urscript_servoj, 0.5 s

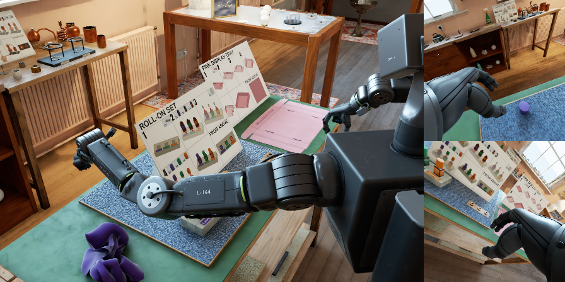R joints 103 46 -100 118 75 -54 39, 491 -74 1071, 0 0 -100, 77 64 0, 41, tips 12 12 105, 20 66 106, 6 67 106, -8 34 55, -18 33 50. L joints 36 58 2 48 51 -56 28, 540 691 973, 35 -24 -90, -55 -84 1, 41, tips 12 -13 104, 20 -66 105, 5 -66 105, -8 -34 56, -18 -33 50. Torso joints 760. Base. Camera -500 443 1678, 85 -10 -52, -12 -99 0
servoj([1.8020, 0.8063, -1.7488, 2.0601, 1.3131, -0.9495, 0.6837]) # right
rq_move(124) # right
set_thumb([0.012, 0.012, 0.105]) # right
set_index([0.020, 0.066, 0.106]) # right
set_middle([0.006, 0.067, 0.106]) # right
set_ring([-0.008, 0.034, 0.055]) # right
set_little([-0.018, 0.033, 0.050]) # right
servoj([0.6231, 1.0117, 0.0263, 0.8339, 0.8824, -0.9803, 0.4835]) # left
rq_move(127) # left
set_thumb([0.012, -0.013, 0.104]) # left
set_index([0.020, -0.066, 0.105]) # left
set_middle([0.005, -0.066, 0.105]) # left
set_ring([-0.008, -0.034, 0.056]) # left
set_little([-0.018, -0.033, 0.050]) # left
set_torso([0.760])
set_base([0.000, 0.000, 0.0000])

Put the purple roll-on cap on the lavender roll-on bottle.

servoj([1.8035, 0.8114, -1.7483, 2.0596, 1.3200, -0.9526, 0.6758]) # right
rq_move(123) # right
set_thumb([0.012, 0.013, 0.105]) # right
servoj([0.5634, 0.9381, 0.0011, 0.8993, 0.7965, -0.9189, 0.6057]) # left
rq_move(126) # left
set_ring([-0.008, -0.033, 0.055]) # left
set_little([-0.017, -0.033, 0.049]) # left
set_base([0.000, 0.000, 0.0001])
